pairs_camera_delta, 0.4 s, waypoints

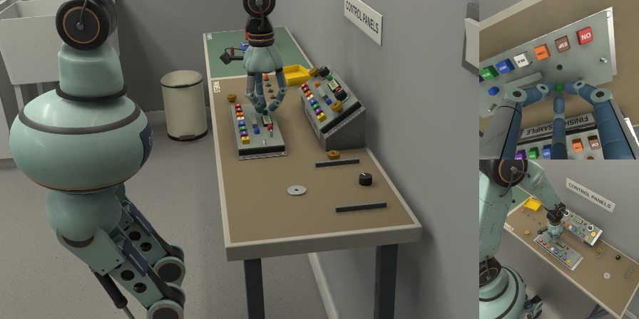R 60 -131 1411, 7 90 43, 71 -35 61, 18, tips 0 -17 147, 15 9 147, -15 8 147. Base. Camera 542, -7 -90 -43

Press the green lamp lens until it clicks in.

position x=+0 y=-2 z=-1 grip=-9 thumb thumb_x=+0 thumb_y=+4 thumb_z=-1 index index_x=-5 index_y=-3 index_z=-1 middle middle_x=+4 middle_y=-2 middle_z=+0 | base forward=+0 left=+0 turn_left=+0.0
